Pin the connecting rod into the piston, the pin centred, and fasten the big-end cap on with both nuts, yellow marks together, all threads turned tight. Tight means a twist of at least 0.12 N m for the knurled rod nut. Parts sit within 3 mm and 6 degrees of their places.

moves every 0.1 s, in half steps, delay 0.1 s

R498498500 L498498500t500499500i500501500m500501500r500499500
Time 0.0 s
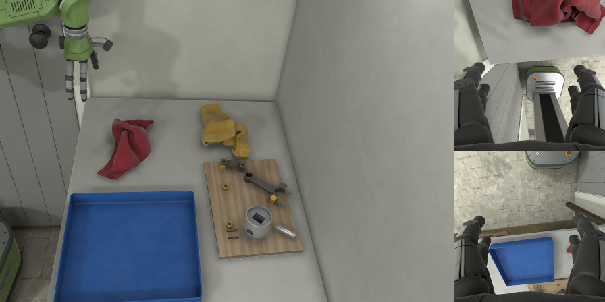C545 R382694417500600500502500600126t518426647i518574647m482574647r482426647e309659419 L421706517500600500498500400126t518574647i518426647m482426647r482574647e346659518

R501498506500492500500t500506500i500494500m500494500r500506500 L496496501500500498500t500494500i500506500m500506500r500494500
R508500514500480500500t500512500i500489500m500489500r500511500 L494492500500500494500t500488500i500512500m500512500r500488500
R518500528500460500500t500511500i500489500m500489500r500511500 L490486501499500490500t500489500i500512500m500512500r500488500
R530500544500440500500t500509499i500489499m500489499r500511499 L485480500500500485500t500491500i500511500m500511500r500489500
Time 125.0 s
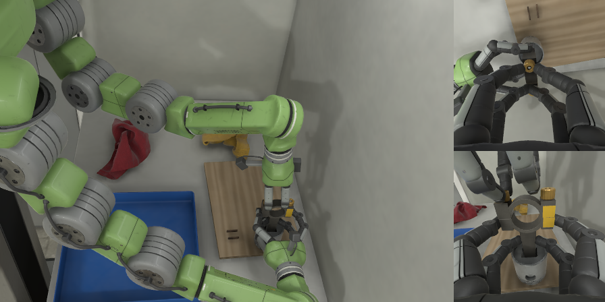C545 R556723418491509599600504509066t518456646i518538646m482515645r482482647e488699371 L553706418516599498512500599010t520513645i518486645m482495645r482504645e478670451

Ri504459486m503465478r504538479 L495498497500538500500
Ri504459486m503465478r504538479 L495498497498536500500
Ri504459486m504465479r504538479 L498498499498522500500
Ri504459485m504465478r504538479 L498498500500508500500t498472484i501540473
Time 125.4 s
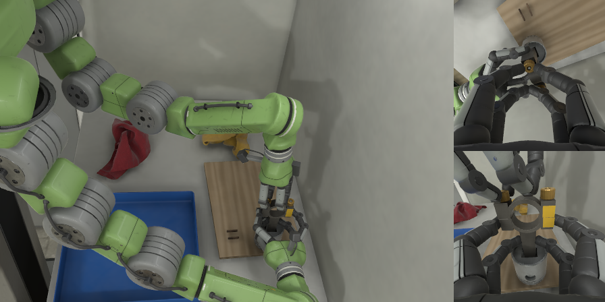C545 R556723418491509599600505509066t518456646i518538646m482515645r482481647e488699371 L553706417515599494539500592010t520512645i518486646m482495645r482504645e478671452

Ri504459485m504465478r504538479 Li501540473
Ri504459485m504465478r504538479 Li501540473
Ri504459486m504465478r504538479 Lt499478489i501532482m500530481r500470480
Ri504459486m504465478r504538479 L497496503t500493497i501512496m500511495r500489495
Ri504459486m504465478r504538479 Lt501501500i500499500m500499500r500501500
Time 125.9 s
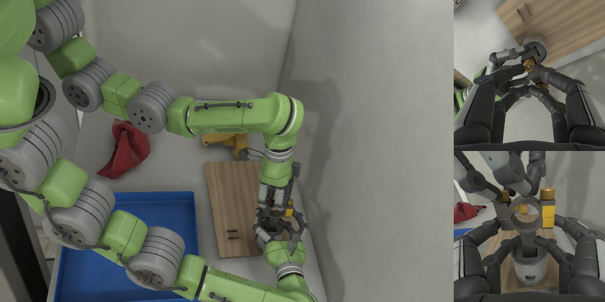C545 R556723418491509599600504509066t517456646i518538645m482515645r482481647e488699371 L553706417514599493543500591010t519512645i518486646m482495645r482504645e478671452

Ri504459486m504465478r504538479 L497496503t500501500i500499500
Ri505459486m504465478r504538479 Lt500501499i500499499m500499499r500501499
Ri505460486m504465478r504538479 Lt500502499i500499499m500499499r500501499
Ri505460486m504465478r504538479 L499498502500494500500t500503500i500497500m500497500r500503500
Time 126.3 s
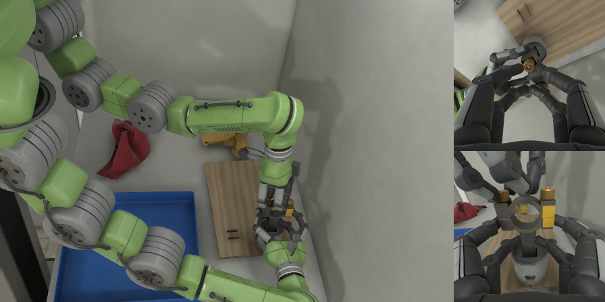C545 R556723418491509599600505509066t517456646i518538646m482515645r482481647e488698371 L553706417514599493543500590015t520515646i518484646m482492645r482507646e478671452

Ri505460486m504465478r504538479 L500498506500468500500t500503500i500497500
Ri505460486m504465478r505538479 L500498508500438500500t500501500i500498500
Ri505460486m504465478r505538479 L499500511500424500500t499500500i500499500m500493500r500508500e500492492
Ri505459486m504465478r505538479 L499500511500422500500t499499501i500501501m500493501r500508501
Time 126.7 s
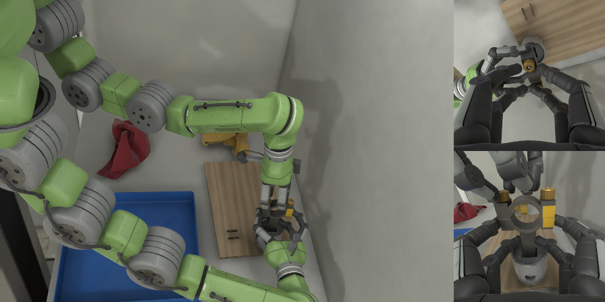C545 R556723418491509599600505509066t517456646i518538645m482515645r482481647e488698371 L553706418515599497520500598021t520518645i518481646m482490646r482509646e478670451

Ri505459486m504465478r505538479 L499498513500422500500t499500501m500493501r500507501
Ri505460486m504465478r505538479 L497498511500426500500r500504501
Ri505460486m505465478r505538479 L496500507500454500500
Ri505460486m505465478r505538479
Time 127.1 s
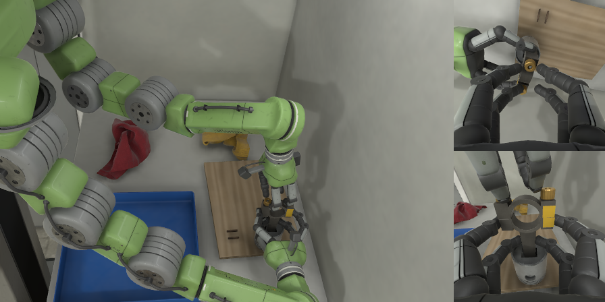C545 R556723418491509599600505509066t517456646i518538645m482515645r482481647e488699371 L553706420514599506464500593020t519518646i518482647m482483646r482517647e478666450

Ri505460486m505465478r505538479 Lr500501500
Ri505459486m505465478r505538480
Ri505459486m505465478r505538480
Ri505459486m505465478r505538480 L497498503500502500500
Ri506460486m505465478r505538480 L495498503500504500500t500498500i500504500m500503500r500497500
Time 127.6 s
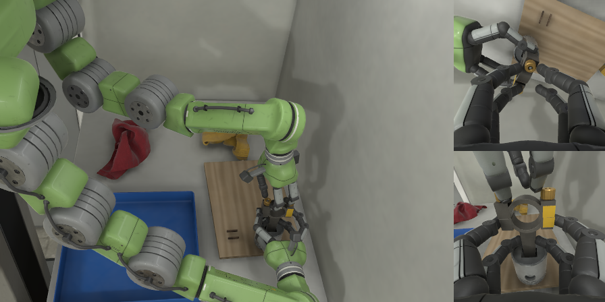C545 R556723418491509599599505509066t518456646i518538645m482515645r482481647e488699371 L553706421514599507458500591019t519518646i518482647m482482647r482518647e478666450

Ri506459486m505465478r505538480 L497500503t500495500i500506500m500505500r500495500
Ri506459486m505465478r505538480 L499502502r500495500
Ri506459486m505465478r505538480 Lt500495500i500501499m500505500r500495500
Ri506459486m505465478r506538480 Lt500501500m500505500r500495500
